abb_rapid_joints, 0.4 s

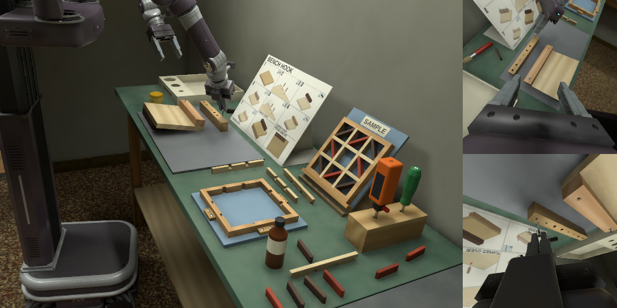R joints -7 66 42 41 -117 -25 -109, 570 -41 104, 25 42 -87, -86 52 0, 6. L joints 24 4 83 82 -93 -41 -162, 382 171 238, 37 -55 -75, -83 -56 0, 75. Torso joints 908. Base. Camera 323 -1449 637, 18 87 -45, 98 -17 6
T_ROB_R: MoveAbsJ [-6.8,65.9,42.0,40.9,-117.1,-25.4,-108.8], vmax, fine, tool0;
T_ROB_R: g_MoveTo 6.3;
T_ROB_L: MoveAbsJ [23.6,4.0,82.6,82.0,-92.9,-40.7,-162.5], vmax, fine, tool0;
T_ROB_L: g_MoveTo 75.0;
Set_torso [907.8];
Set_base [0.0,0.0,0.0];

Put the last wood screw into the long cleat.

T_ROB_R: MoveAbsJ [-6.7,52.6,48.5,53.9,-118.9,-24.9,-106.8], vmax, fine, tool0;
T_ROB_R: g_MoveTo 0.3;
Set_base [0.0,0.1,0.0];
